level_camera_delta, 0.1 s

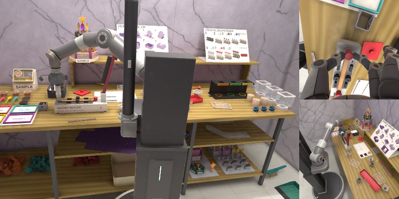R -554 635 1411, -2 100 5, -38 -5 92, 19, tips 0 -23 175, 30 106 171, 0 19 177, -30 106 171. Base. Camera 739, 3 40 92, 100 -7 0

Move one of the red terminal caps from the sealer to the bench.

R501500499500500500485t500529487i500495503m500457474r500495503 B500500500
